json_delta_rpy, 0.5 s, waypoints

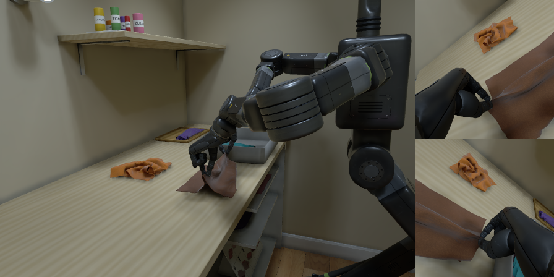R 447 12 872, 0 7 -100, 100 2 0, 0, tips 15 41 123, 16 55 124, 7 45 63, -10 43 56, -22 41 51. L 430 250 873, 0 -7 -100, -100 -2 0, 0, tips 15 -38 125, 17 -52 126, 6 -45 63, -10 -43 56, -22 -42 51. Base. Camera 77 1053 1191, 38 -89 -24, -92 -39 -2

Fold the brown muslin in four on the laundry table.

{"right": {"position": {"x": -8.2, "y": 0.6, "z": 20.1}, "rotation": {"roll": -0.1, "pitch": -0.4, "yaw": 0.0}, "thumb": {"thumb_x": 3.1, "thumb_y": 21.7, "thumb_z": -10.4}, "index": {"index_x": 4.1, "index_y": -21.3, "index_z": -10.4}, "middle": {"middle_x": 0.0, "middle_y": 0.1, "middle_z": 0.0}, "ring": {"ring_x": -0.1, "ring_y": 0.2, "ring_z": -0.2}, "little": {"little_x": 0.3, "little_y": 0.0, "little_z": 0.0}}, "left": {"position": {"x": -4.3, "y": 1.3, "z": 21.3}, "rotation": {"roll": 0.4, "pitch": 0.1, "yaw": 0.0}, "thumb": {"thumb_x": 3.8, "thumb_y": -30.9, "thumb_z": -14.7}, "index": {"index_x": 6.3, "index_y": 29.3, "index_z": -15.3}, "middle": {"middle_x": 0.0, "middle_y": 0.3, "middle_z": 0.6}, "ring": {"ring_x": -0.5, "ring_y": 0.6, "ring_z": -0.3}, "little": {"little_x": 0.4, "little_y": 0.0, "little_z": 0.0}}}
